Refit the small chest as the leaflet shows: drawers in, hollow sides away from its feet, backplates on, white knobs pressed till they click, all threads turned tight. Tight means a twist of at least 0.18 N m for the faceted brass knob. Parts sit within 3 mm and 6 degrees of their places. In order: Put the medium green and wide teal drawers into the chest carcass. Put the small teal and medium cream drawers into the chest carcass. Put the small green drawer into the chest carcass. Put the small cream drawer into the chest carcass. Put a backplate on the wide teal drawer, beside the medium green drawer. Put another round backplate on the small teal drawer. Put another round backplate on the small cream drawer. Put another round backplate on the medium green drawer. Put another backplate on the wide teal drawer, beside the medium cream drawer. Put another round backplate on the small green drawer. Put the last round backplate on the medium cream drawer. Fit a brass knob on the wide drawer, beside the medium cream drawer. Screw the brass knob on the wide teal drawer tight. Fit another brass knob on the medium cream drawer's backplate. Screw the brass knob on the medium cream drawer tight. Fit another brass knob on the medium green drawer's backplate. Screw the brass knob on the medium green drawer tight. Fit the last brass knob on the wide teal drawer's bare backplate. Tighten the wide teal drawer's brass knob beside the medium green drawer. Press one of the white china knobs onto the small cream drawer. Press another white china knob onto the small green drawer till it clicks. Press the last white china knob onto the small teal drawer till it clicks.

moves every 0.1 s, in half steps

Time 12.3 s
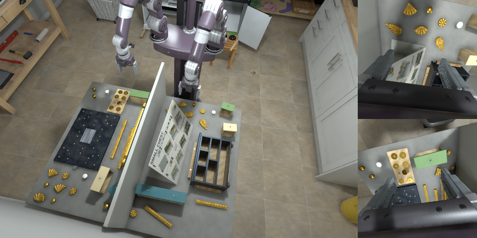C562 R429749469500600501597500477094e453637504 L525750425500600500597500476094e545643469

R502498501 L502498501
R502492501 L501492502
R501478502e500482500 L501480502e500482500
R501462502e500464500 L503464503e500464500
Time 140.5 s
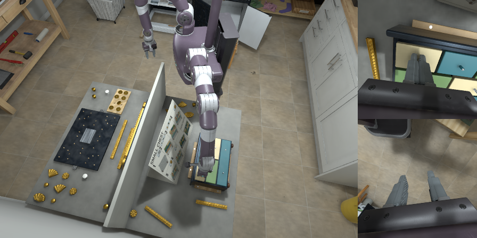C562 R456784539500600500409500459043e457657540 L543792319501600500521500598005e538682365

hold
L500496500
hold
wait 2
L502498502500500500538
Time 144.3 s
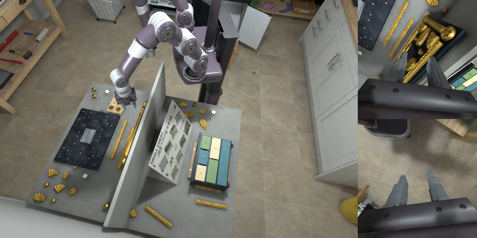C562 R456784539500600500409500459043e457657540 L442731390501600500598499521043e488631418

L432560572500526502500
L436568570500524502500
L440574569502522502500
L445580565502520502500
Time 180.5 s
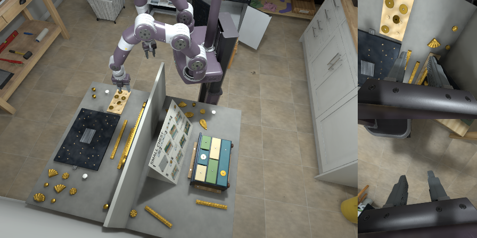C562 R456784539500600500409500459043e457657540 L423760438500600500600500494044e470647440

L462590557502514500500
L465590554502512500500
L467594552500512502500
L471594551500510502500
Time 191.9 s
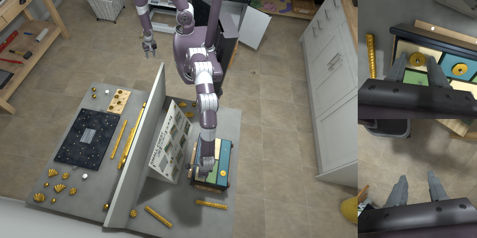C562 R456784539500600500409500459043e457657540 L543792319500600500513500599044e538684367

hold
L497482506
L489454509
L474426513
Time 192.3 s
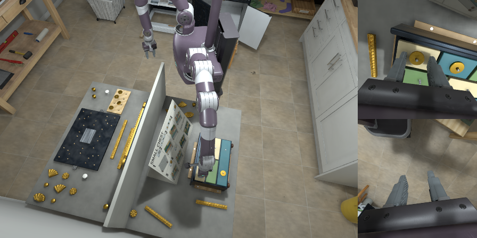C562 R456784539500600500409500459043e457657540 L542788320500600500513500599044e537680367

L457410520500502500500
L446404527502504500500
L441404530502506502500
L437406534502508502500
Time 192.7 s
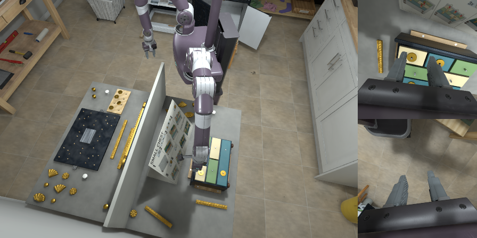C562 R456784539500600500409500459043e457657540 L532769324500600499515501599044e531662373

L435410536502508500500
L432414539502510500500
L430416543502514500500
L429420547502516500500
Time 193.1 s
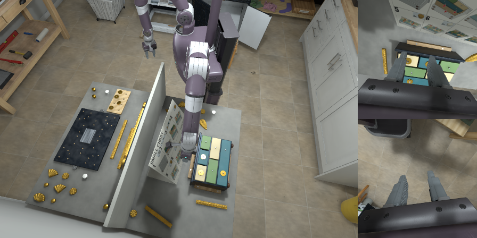C562 R456784539500600500409500459043e457657540 L518751331500600499523501597044e523646383

L427424551502518500500
L426428557502520502500
L424432558502522502500
L423438564502526500500
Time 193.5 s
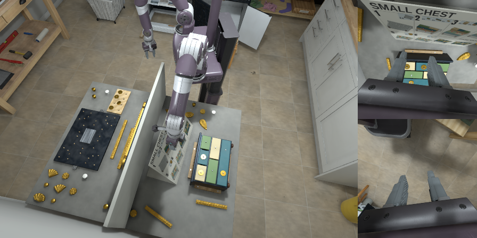C562 R456784539500600500409500459043e457657539 L502736342500600499536501593044e516635394

L422446568502530500500
L422452572502532500500
L421456574502534500500
L421464578502536502500
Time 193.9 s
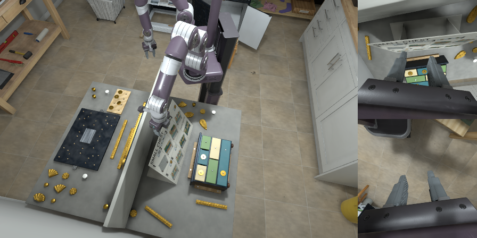C562 R456784539500600500409500459043e457657539 L485726356500600499556500583044e510628406

L423474580502536502500
L422482584502538500500
L424488587502540500500
L426496587502540500500
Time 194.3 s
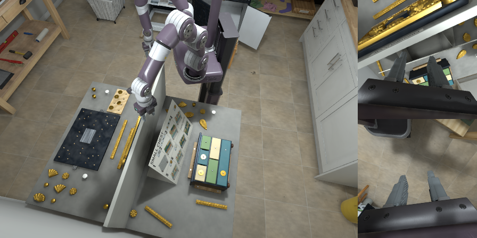C562 R456784539500600500409500459043e457657539 L468722373500600499576500565044e505625416

L428506589502538502500
L429514589502538502500
L431520590502538502500
L433526590502538500500
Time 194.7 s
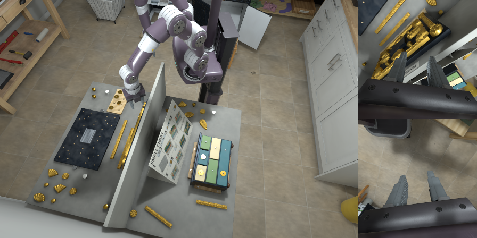C562 R456784539500600500409500459043e457657539 L453725391500600499591500542044e498626422

L435534590502536500500
L438542589502534502500
L442548587502532502500
L444552583502530502500
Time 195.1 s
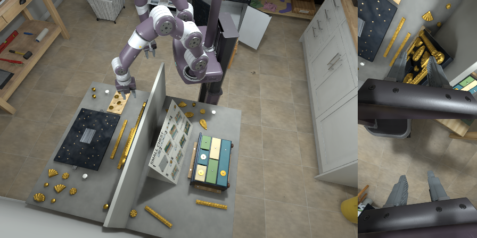C562 R456784539500600500409500459043e457657539 L441732407500600500598500521044e488631428

L446558584502528500500
L449562582502526500500
L451568580502524502500
L455570579502522502500
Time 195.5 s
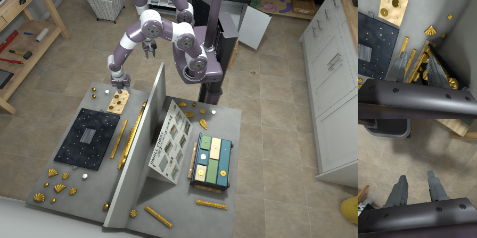C562 R456784539500600500409500459043e457657539 L428746425501600500600499500044e476640435

L457572579502522502500
L459574577502520502500
L460578575500520502500
L460580573500518502500
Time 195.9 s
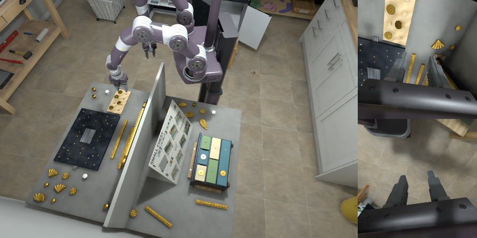C562 R456784539500600500409500459043e457657540 L419762441501600500599499485044e465653443

L462580574502518502500
L464582572502518502500
L464584570502516502500
L467586568502514502500
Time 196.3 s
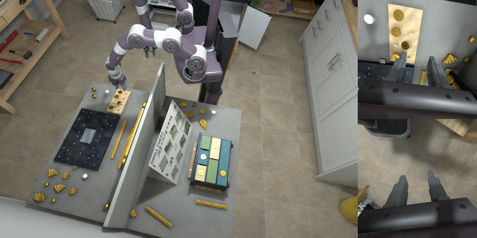C562 R456784539500600500409500459043e457657540 L411779456501600500596499473044e457670452

L469588568502514502500
L469590566502514502500
L469590564502514502500
L474584557502512502500
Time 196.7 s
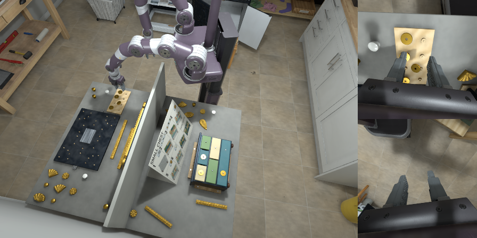C562 R456784540500600500409500459043e457657540 L403797470501600500593499464044e454693460

L480574546502508502500
Re496500499 L488552529502506502500e508586513
L496524514
hold
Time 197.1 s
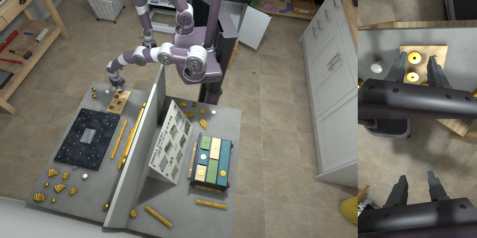C562 R456784540500600500409500459043e457657540 L400809477501600500591499459044e455711463

L502498498500500502500
L504500497
hold
L497502496494500503500
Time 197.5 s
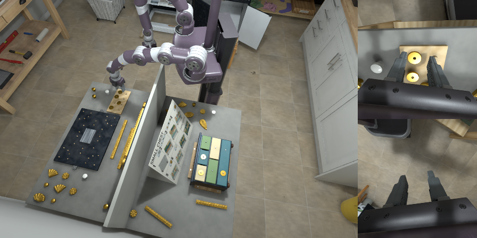C562 R456784540500600500409500459043e457657540 L400808477500600500591500459044e455710464

L491512489483500508500
L490522487480500511500
L493528489487500508500
L499524494
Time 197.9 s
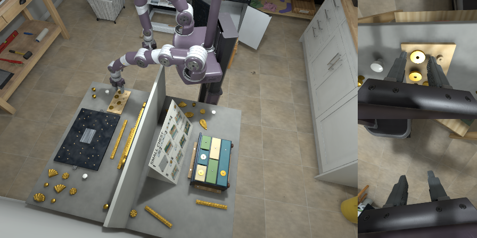C562 R456784540500600500409500459043e457657540 L398813475495599489591500459044e457718466

hold
hold
hold
hold
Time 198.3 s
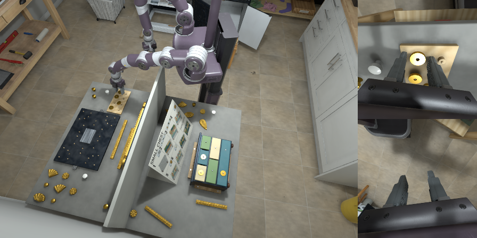C562 R456784540500600500409500459043e457657540 L398814475495599489591500459044e458721465

L502500498500500500483
hold
hold
hold
L504498497
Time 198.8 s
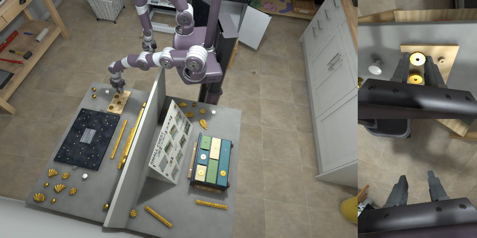C562 R456784540500600500409500459043e457657540 L398814475495599489591500459032e458722465

L504488497
L504476497
L507458491500498502500
L517444480500496500500
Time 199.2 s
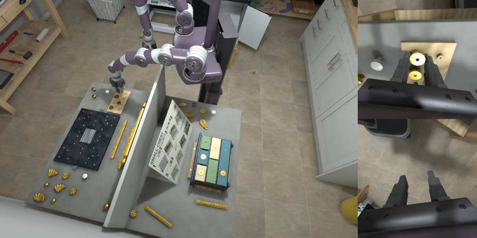C562 R456784540500600500409500459043e457657540 L398810474494599489592501460032e456713466

L527424465502492500500
L537412450502486498500
L542406441500484498500
L544408439500484498500
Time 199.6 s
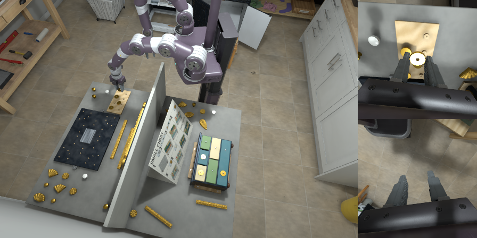C562 R456784540500600500409500459043e457657540 L404794465494599490594502467032e455686461

L545410437500482498500
L545412437500482498500
L547412438502480498500
L547414436502480498500
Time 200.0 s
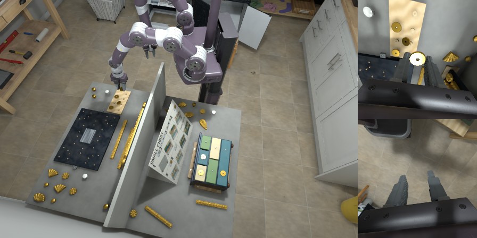C562 R456784540500600500409500459043e457657540 L414776453495599490598502480032e461665453

L549416434500480498500
L551416434500478498500
L551418436500478498500e544424459
Re504500501 L551418434500476498500e547430462
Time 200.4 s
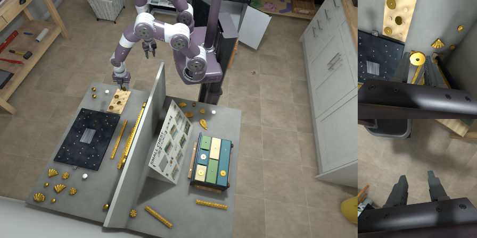C562 R456784539500600500409500459043e456657540 L424759440497600491600503495032e470648445

L553420433500474498500e553434463
L557424433502474498500e559442464
L559424433502472498500e563444468
L561428434500470498500
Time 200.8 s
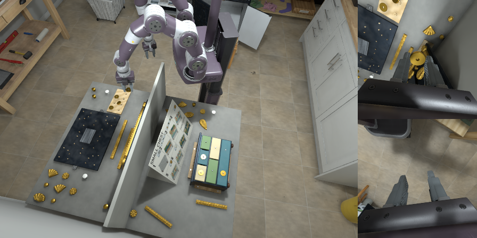C562 R456784539500600500409500459043e457657540 L435743426498600492599503513032e483634437

L565430434500468498500
L567434434500466498500
L572440433500462498500
L578446432503458496500
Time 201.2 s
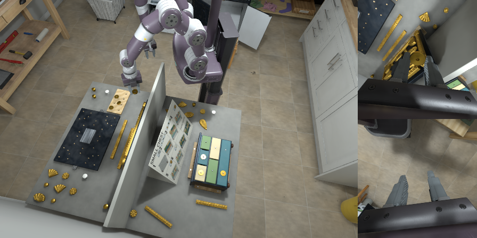C562 R456784539500600500409500459043e457657540 L449730412500600493593502537032e497625433

L584454433503454496500
L587464435501452496500
L591476436499450496500
L595488436499450496500
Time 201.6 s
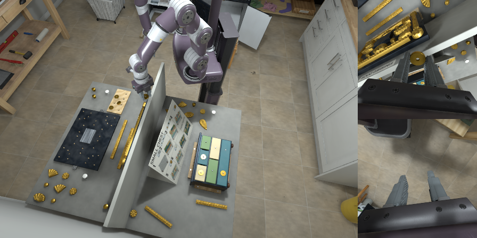C562 R456784539500600500409500459043e457657540 L467722399503600496575500566032e510621431

L597502436499450496500
L597512438499450496500
L595522440499454496500
L595530440499456496500
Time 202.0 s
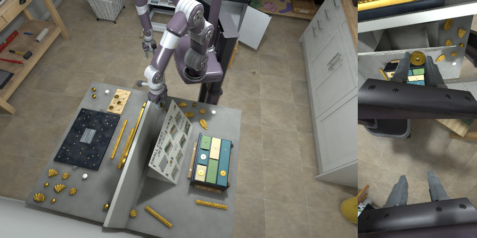C562 R456784539500600500409500459043e457657540 L487725386506600498548499588032e516620427

L593536440497462496500
L589540437497466496500
L587544437497470496500
L585548437499472496500
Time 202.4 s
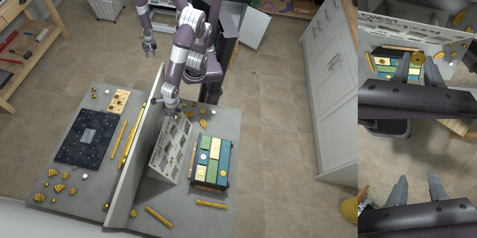C562 R456784539500600500409500459043e457657540 L505734374509600499524498597032e518624416

L581548434497476496500
L579548434497480496500
L578550432496482497500
L576550429496486497500
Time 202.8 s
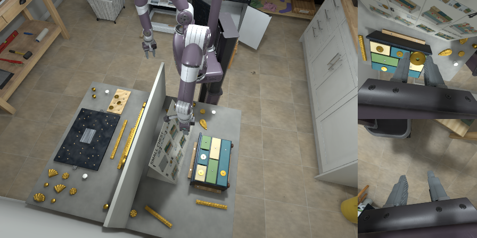C562 R456784539500600500409500459043e457657540 L521744361510599500509499600032e522632402

L576552429498488498500
L576552429498488498500
L574552429496490497500
L572552429496492497500
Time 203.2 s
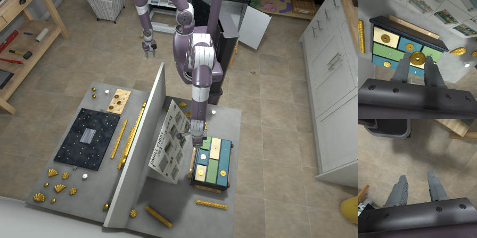C562 R456784539500600500409500459043e457657540 L537755346511599501501499600032e530643388

L572554429496494497500
L570556429498494498500
L568556428498496500500
L566558430496496499500
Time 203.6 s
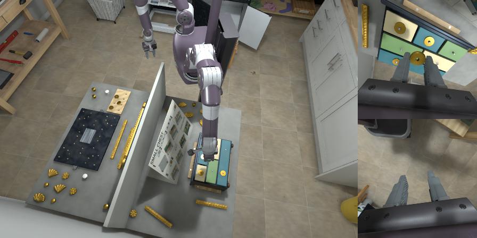C562 R456784539500600500409500459043e457657540 L551767332511599502496499600032e538658376

L559554439
L544546455
L524526475
L509508491
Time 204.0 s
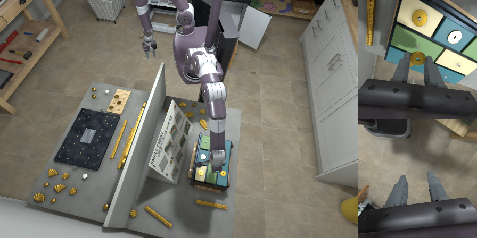C562 R456784539500600500409500459043e457657540 L560777322512599501495500600032e543671371

hold
hold
L502516502
L504534503
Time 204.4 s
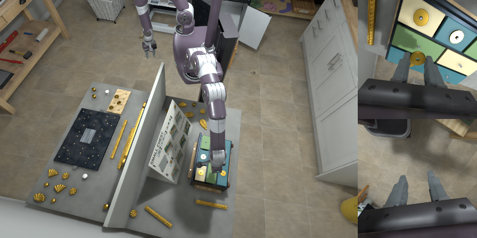C562 R456784539500600500409500459043e457657540 L560778322512599500495500600032e543673371

L503544504
L501540504
L501528504
L499516504
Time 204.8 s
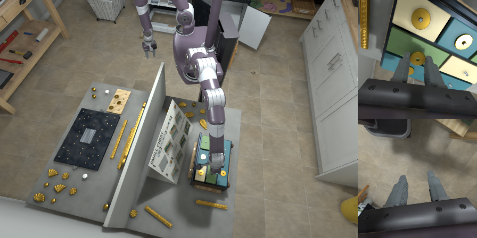C562 R456784539500600500409500459043e457657540 L561787322512599500495500600032e544679369

L500510502
L500510502
L502514502
L502518502
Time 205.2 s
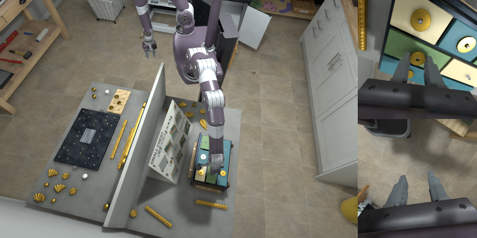C562 R456784539500600500409500459043e457657540 L561789322512599500495500600032e544682369

L500512502
hold
hold
hold
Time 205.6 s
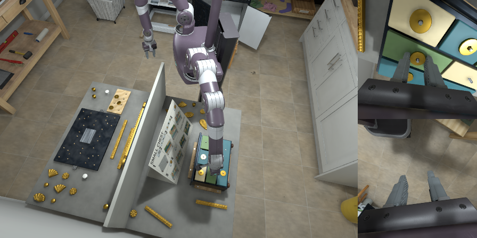C562 R456784539500600500409500459043e457657540 L561791322512599500495500600032e544683369

L502498502500500500512
hold
hold
hold
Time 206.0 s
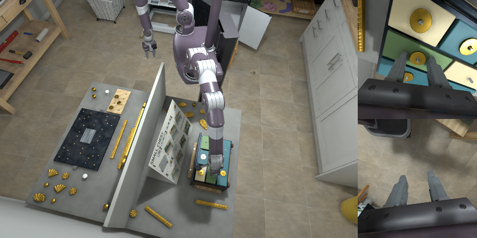C562 R456784539500600500409500459043e457657540 L561791322512599500495500600044e544683369

R498500502 L500478502500502502500
R494498501 L498448500501506504500
R494498501 L496424501501514510500
R496498501 L496414503502526518500
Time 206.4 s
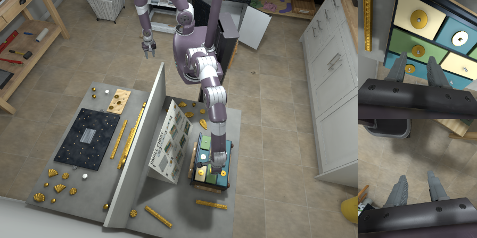C562 R455784539500600500409500459043e457657539 L560780322507600500502500600044e545676370

L497430504502524518500
L500464502501514510500
L500490502501504504500
hold
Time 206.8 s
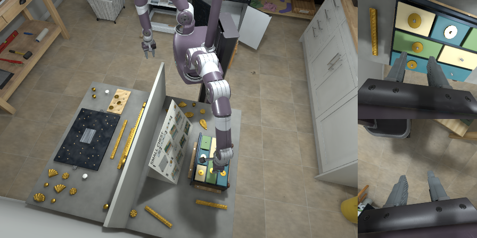C562 R455784539500600500409500459043e457657539 L560774322500600500512500599044e547670372

hold
hold
hold
L499498504
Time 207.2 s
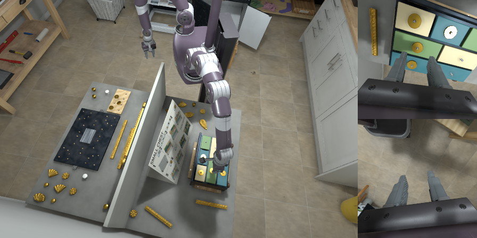C562 R455784539500600500409500459043e457657539 L560774322500600500511500599044e547670372

L499498504
hold
hold
B500496502
B499483508
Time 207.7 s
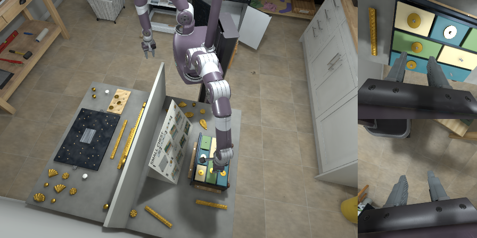C562 R455784539500600500409500458043e457657540 L560774323500600501511499599044e547670372

B499469515
B499460519
B499462517
B499474511
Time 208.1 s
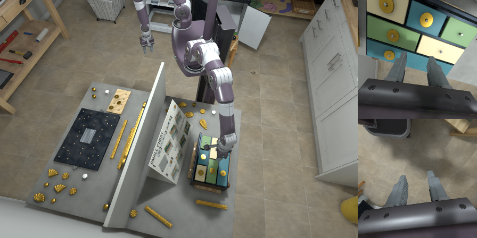C562 R450784552500600499411500454043e452657551 L566772342500600500506500600044e551669388

B500487506
B503487507
B505477512
B506472514
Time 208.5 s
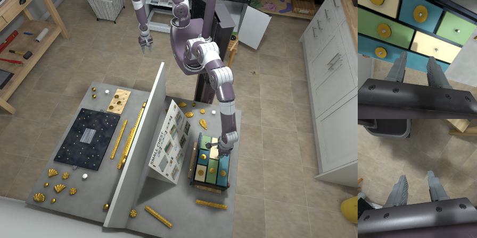C562 R447783553500600501413500451043e449656555 L569776345500600502503498600044e552670395

B503479510
B503487505
B507484507
B514472514
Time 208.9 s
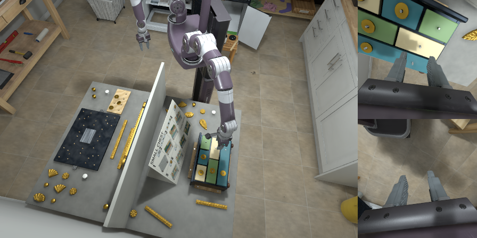C562 R442783561500600500414500450043e444657560 L569774356500600500501500600044e551670402

B520460521
B524455524
B523455524
B519462519
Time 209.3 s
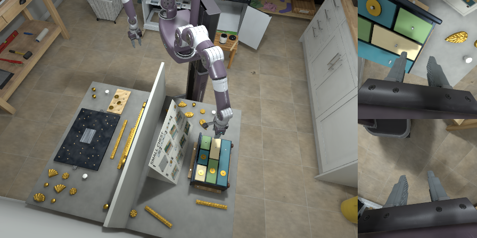C562 R424784571500600499417500444043e429657570 L565772375500600500494500600044e545668419

B512474513
B506489507
B509492510
B520485520
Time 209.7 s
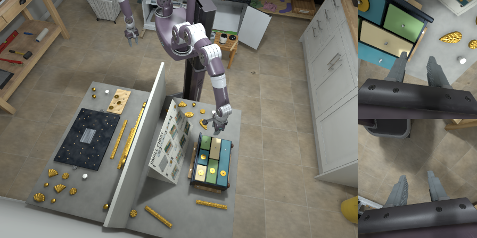C562 R420783570499600500419500441043e422656572 L566775379499600501491499600044e543670425

B532474532
B540467538
B542464540
B538467537
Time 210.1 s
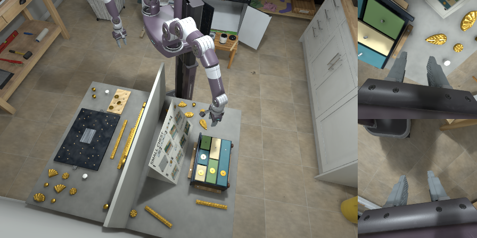C562 R394784569500600499426500433043e400657570 L561772395501600500480500598044e535668436

B529475529
B517487517
hold
hold
